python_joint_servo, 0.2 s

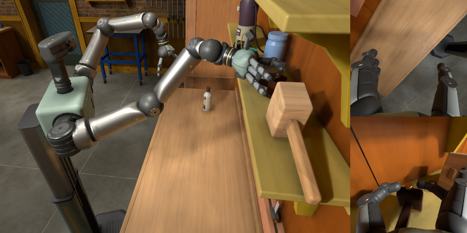R joints 98 -8 10 50 69 -24 34, 773 -444 1729, 65 -75 -8, -76 -65 -1, 31, tips 0 -25 129, 23 103 129, 0 24 130, -23 102 129. L joints 149 35 -129 86 -76 47 152, 577 244 1462, 18 -21 -96, -95 -27 -12, 126, tips 0 76 145, 23 -74 147, 0 -74 147, -23 -74 147. Torso joints 927. Camera 352 -962 2009, 16 80 -58, 98 -21 -2
right.servo_j([1.706, -0.141, 0.175, 0.873, 1.207, -0.424, 0.586])
right.gripper.move(0.031)
right.move_thumb(0.000, -0.025, 0.129)
right.move_index(0.023, 0.103, 0.129)
right.move_middle(0.000, 0.024, 0.130)
right.move_ring(-0.023, 0.102, 0.129)
left.servo_j([2.597, 0.603, -2.249, 1.495, -1.320, 0.823, 2.662])
left.gripper.move(0.126)
left.move_thumb(0.000, 0.076, 0.145)
left.move_index(0.023, -0.074, 0.147)
left.move_middle(0.000, -0.074, 0.147)
left.move_ring(-0.023, -0.074, 0.147)
torso.move(0.927)

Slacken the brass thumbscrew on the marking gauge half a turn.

right.servo_j([1.708, -0.141, 0.174, 0.868, 1.210, -0.420, 0.588])
right.move_index(0.023, 0.102, 0.129)
right.move_ring(-0.023, 0.102, 0.130)
